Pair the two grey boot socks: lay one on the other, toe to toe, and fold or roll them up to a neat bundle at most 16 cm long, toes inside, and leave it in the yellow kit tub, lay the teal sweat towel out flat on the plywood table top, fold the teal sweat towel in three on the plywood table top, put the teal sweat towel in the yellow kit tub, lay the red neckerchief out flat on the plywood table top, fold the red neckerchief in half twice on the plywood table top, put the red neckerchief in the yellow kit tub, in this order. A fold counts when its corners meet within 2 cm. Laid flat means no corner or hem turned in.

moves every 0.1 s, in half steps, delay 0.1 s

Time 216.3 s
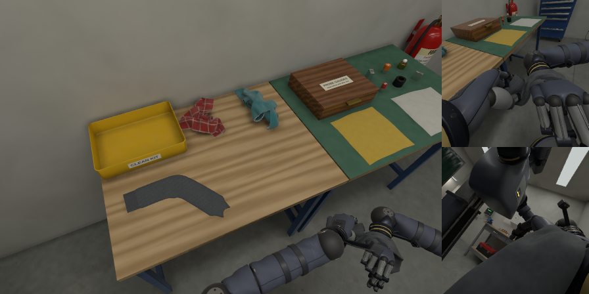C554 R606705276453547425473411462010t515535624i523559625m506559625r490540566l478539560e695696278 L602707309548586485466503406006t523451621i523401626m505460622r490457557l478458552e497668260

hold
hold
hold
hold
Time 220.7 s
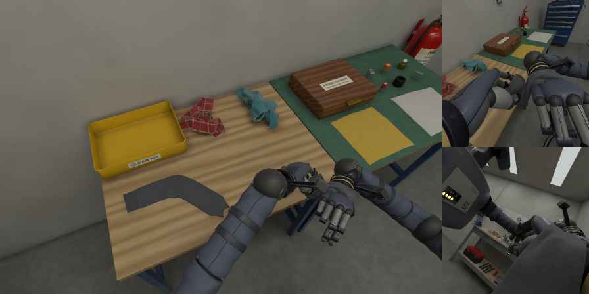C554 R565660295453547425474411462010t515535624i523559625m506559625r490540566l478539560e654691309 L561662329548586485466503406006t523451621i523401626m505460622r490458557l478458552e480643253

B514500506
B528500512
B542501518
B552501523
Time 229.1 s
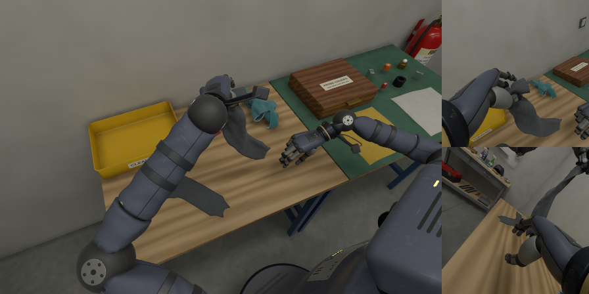C554 R563688371461591488413459473053t515513625i524582626m506581625r490540566l478539560e674658352 L507616370533587537520532407007t523452621i523401626m505459623r490458557l478458552e449617274

R523488524500536498500t500504500i500497500m500497500
R521488524500536498500t500499500i500499500m500499500r500500501
R519490523500536498500
R517490523500536498500m500501500e502376492
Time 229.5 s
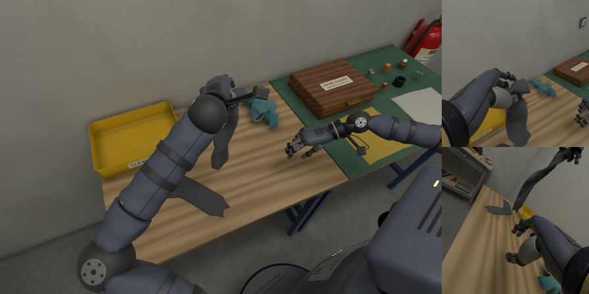C554 R568686377461592498408461498048t515516625i524579626m506579625r490540566l479539560e680635349 L507616370533587537520532407007t523452621i523401626m505459623r490458557l478458552e449617274

R519490523500536498500e497396489 L498500500e499494496
R521486524500536500500
R521488524500536500500
R519490523500536498500
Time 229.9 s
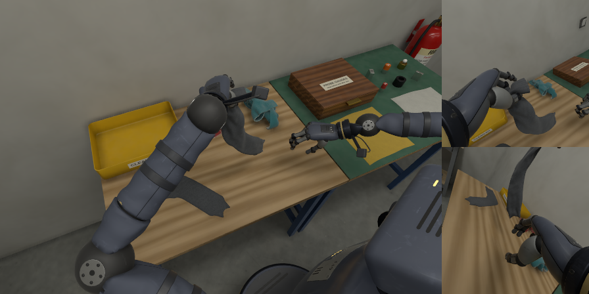C554 R572684382462592509410461522050t515515625i524579626m506579625r490540566l479539560e678615347 L507616370532587537520532407007t523452621i523401626m505459623r490458557l478458552e449616273

R517490523500536498500
R515490520500532498500
R513492516500524498500
R510494511500516498500
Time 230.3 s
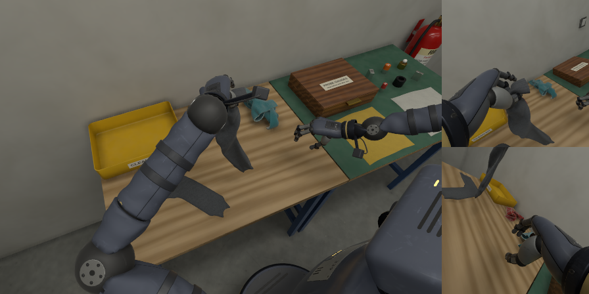C554 R575682387467593517418463543050t515515625i524579626m506580625r490540566l479539560e669596346 L507616370533587537520532407007t523452621i523401626m505459623r490458557l478458552e449616273

R505498505500508500500
hold
hold
hold
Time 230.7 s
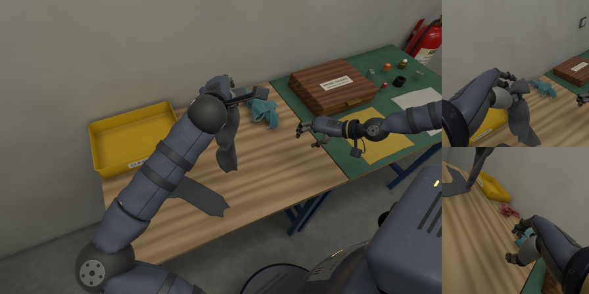C554 R576681389468593519421463548050t515515625i524579626m506580625r490540566l479539560e667594346 L507616370533587537520532407007t523452621i523401626m505459623r490458557l478458552e449616273

hold
hold
hold
hold
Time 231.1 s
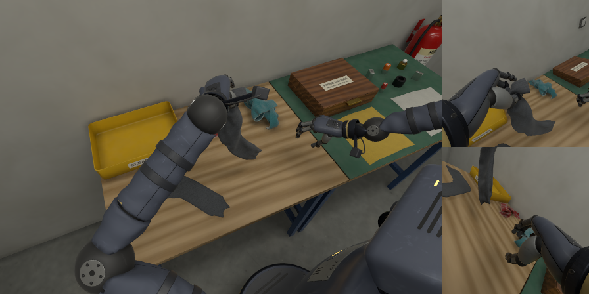C554 R576681389468593519420463548050t515515625i524579626m506580625r490540566l479539560e667594346 L507616370533587537520532407007t523452621i523401626m505459623r490458557l478458552e449616273

hold
hold
hold
hold
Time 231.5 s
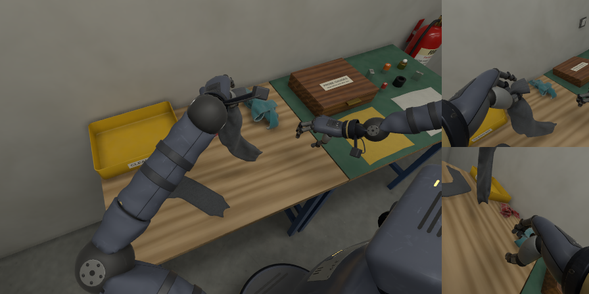C554 R576681389468593519420463548050t515515625i524579626m506580625r490540566l479539560e667594346 L507616370533587537520532407007t523452621i523401626m505459623r490458557l478458552e449616273

hold
hold
hold
hold
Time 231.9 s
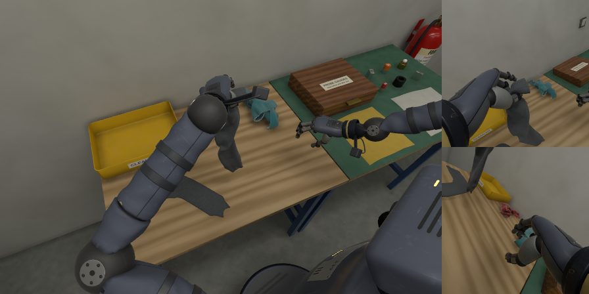C554 R576681389468593519420463548050t515515625i524579626m506580625r490540566l479539560e667594346 L507616370533587537520532407007t523452621i523401626m505459623r490458557l478458552e449616273

hold
hold
hold
hold
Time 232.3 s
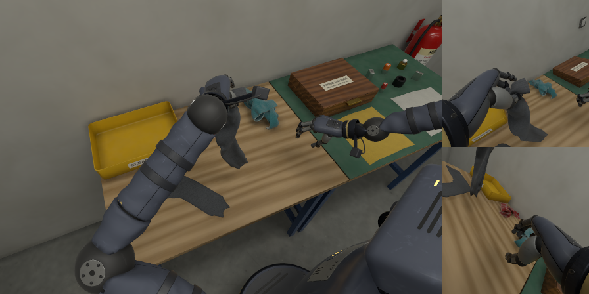C554 R576681389468593519420463548050t515515625i524579626m506580625r490540566l479539560e667594346 L507616370533587537520532407007t523452621i523401626m505459623r490458557l478458552e449616273

hold
hold
hold
hold
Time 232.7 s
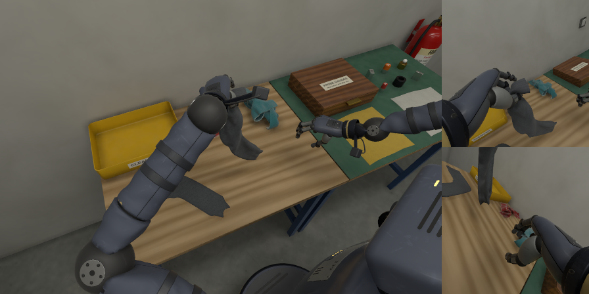C554 R576681389468593519420463548050t515515625i524579626m506580625r490540566l479539560e667594346 L507616370533587537520532407007t523452621i523401626m505459623r490458557l478458552e449616273

hold
hold
hold
hold
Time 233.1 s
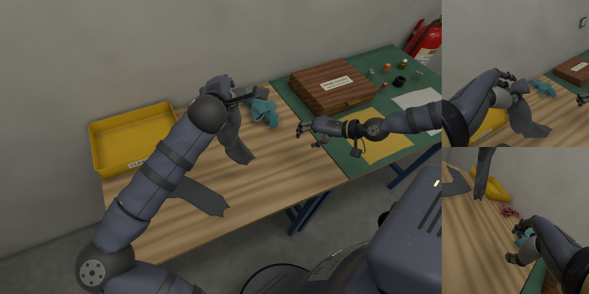C554 R576681389468593519420463548050t515515625i524579626m506580625r490540566l479539560e667594346 L507616370533587537520532407007t523452621i523401626m505459623r490458557l478458552e449616273

hold
hold
hold
hold
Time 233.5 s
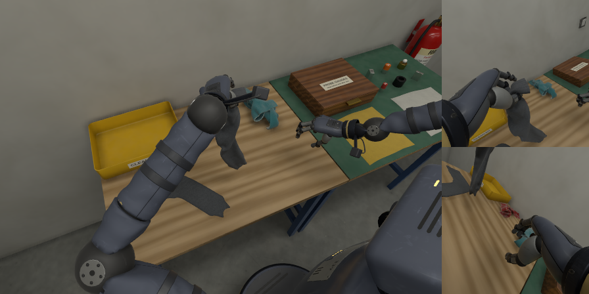C554 R576681389468593519420463548050t515515625i524579626m506580625r490540566l479539560e667594346 L507616370533587537520532407007t523452621i523401626m505459623r490458557l478458552e449616273

hold
hold
hold
hold
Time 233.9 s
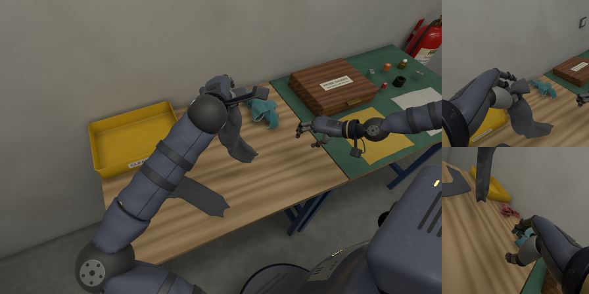C554 R576681389468593519420463548050t515515625i524579626m506580625r490540566l479539560e667594346 L507616370533587537520532407007t523452621i523401626m505459623r490458557l478458552e449616273

hold
hold
hold
hold
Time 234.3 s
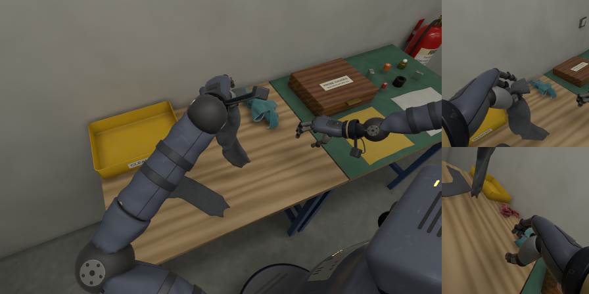C554 R576681389468593519420463548050t515515625i524579626m506580625r490540566l479539560e667594346 L507616370533587537520532407007t523452621i523401626m505459623r490458557l478458552e449616273

hold
hold
hold
hold
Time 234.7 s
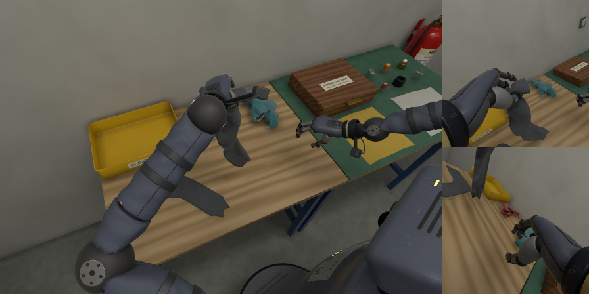C554 R576681389468593519420463548050t515515625i524579626m506580625r490540566l479539560e667594346 L507616370533587537520532407007t523452621i523401626m505459623r490458557l478458552e449616273

hold
hold
hold
hold
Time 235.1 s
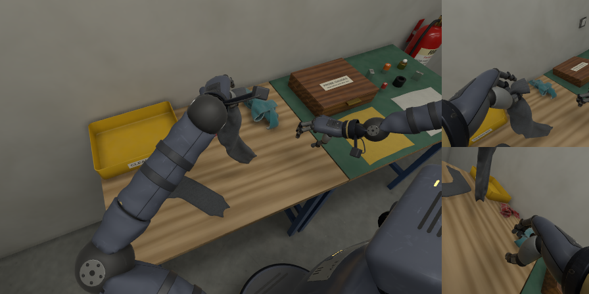C554 R576681389468593519420463548050t515515625i524579626m506580625r490540566l479539560e667594346 L507616370533587537520532407007t523452621i523401626m505459623r490458557l478458552e449616273

hold
hold
R504500501 L504500501500504502500
R509500504 L510502502500508502500
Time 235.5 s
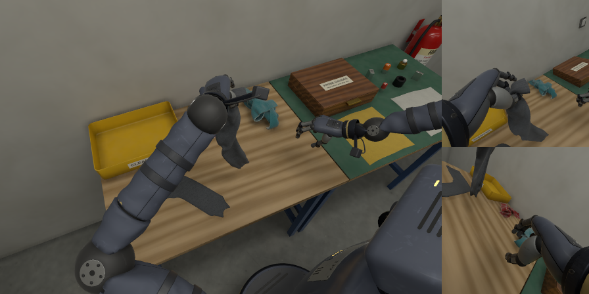C554 R576681389468593519420463548050t515515625i524579626m506580625r490540566l479539560e668594346 L507616370532587537520532407007t523452621i523401626m505459623r490458557l478458552e449616273

R516498508501496502500 L517504504500514502500
R522498512501494502500 L523508506501520504500
R529500516501494502500 L531510508501526504500
R536502520500494500500 L535510509499530504500
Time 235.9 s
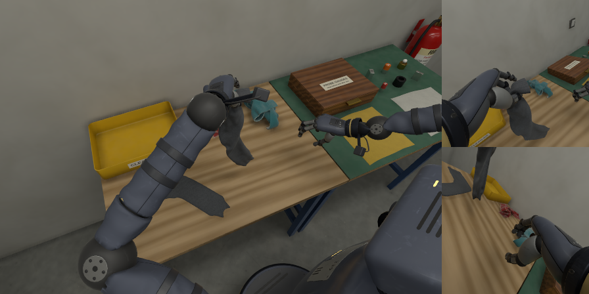C554 R580681391466592519420461545050t515515625i524579626m506580625r490540566l479539560e676602342 L511618371534588533507532406007t523452621i523401626m505459623r490458557l478458552e450619276

R538500520500492500500 L537512509499532506500
R536500520501492502500e546576466 L539510510500532506500
R537500518501492502500e535562470 L541512510499534506500
R538500520501490502500 L541512510499534506500
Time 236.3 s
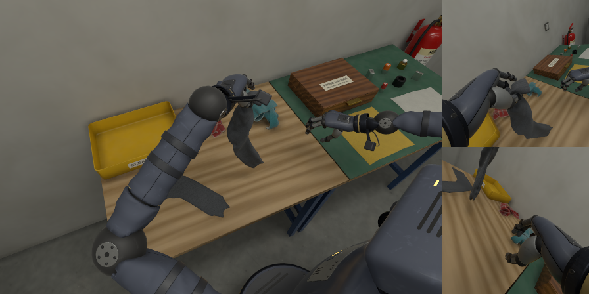C554 R588681395464592518418460540050t515515625i524579626m506580625r490540566l479539560e686618335 L520620373537590523484531406007t523452621i523401626m505459623r490458557l478458552e454622283

R538498520501490502500 L541512510499534506500
R536500520501492502500 L541514510499536506500
R535500517501492502500 L543512511500536506500
R531502514501492502500 L543514511500536506500
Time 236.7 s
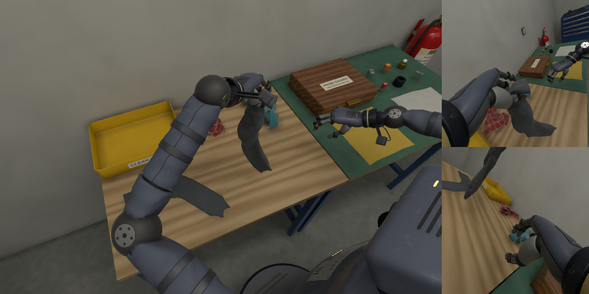C554 R596681399461591516416458534050t515515625i524579626m506580625r490540566l479539560e689625332 L528623375538592512458529414007t523452621i523401626m505459623r490458557l478458552e461625292

R526502513500494502500 L543512511499534506500
R522504510500494502500 L543512511499534506500e543500540
R521504507501492502500e503516495 L543512511500536506500e546496539
R519504507501494502500e502522499 L541514510500536508500
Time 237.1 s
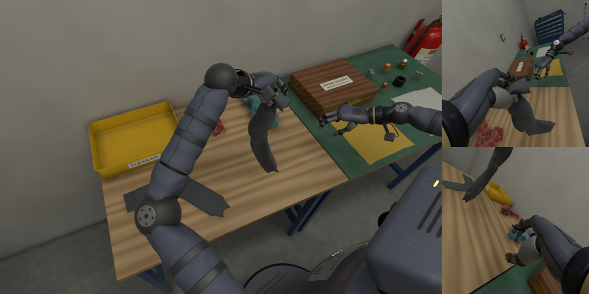C554 R601682401459590514415456530050t515515625i524579626m506580625r490540566l479539560e690628331 L538626377535594502436526427007t523452621i523401626m505459623r490458557l478458552e470625301

R517504506501494502500 L543514511498534508500t493502501m500498501
R517504506501494502500 L545512511499534506500t493501500i500501500m500499500
R517504506500494502500 L543512511499534506500t493502501i500500501m500498501r500499499e562476530
R517504506500494502500e500514500 L539510508500534506500t494501500i500501500m500499500e563468526
